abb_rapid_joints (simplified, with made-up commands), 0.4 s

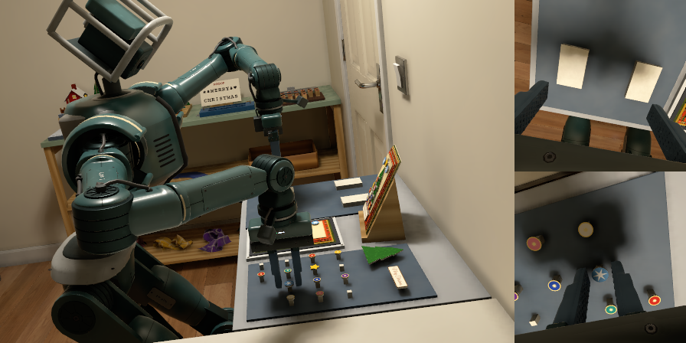R joints 86 80 -91 119 -92 85 -48, 368 -352 25, 0 2 -100, -100 4 0, 25. L joints 116 37 -106 117 -71 81 -104, 375 116 122, -1 0 -100, 0 -100 0, 110. Torso joints 291. Base. Camera 388 -1293 535, -5 95 -30, 99 0 -15
T_ROB_R: MoveAbsJ [86.2,79.8,-91.3,119.2,-92.4,85.3,-48.4], v10, fine, tool0;
T_ROB_R: g_MoveTo 25.4;
T_ROB_L: MoveAbsJ [116.1,36.8,-106.0,117.0,-70.9,81.2,-104.4], v10, fine, tool0;
T_ROB_L: g_MoveTo 109.5;
Set_torso [290.8];
Set_base [0.0,0.0,0.0];

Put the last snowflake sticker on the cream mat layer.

T_ROB_R: MoveAbsJ [86.3,79.8,-91.2,119.2,-92.2,85.4,-48.5], v10, fine, tool0;
T_ROB_R: g_MoveTo 12.6;
Set_base [-0.1,0.2,0.0];
